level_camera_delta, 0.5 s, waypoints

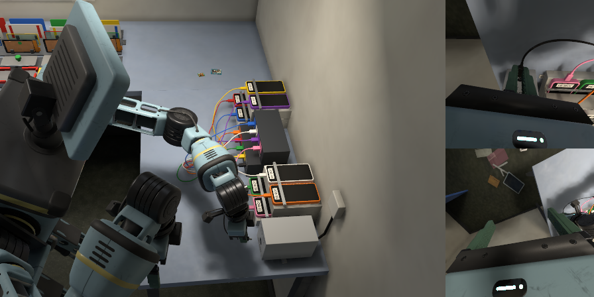R -75 802 414, 0 100 0, 7 0 100, 110. L 140 1110 644, 25 97 -3, 12 0 99, 10. Base. Camera 1184, 5 74 67, 100 -7 0

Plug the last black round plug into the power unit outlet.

R500500500500500500500 L518522496500472500490 B500500500
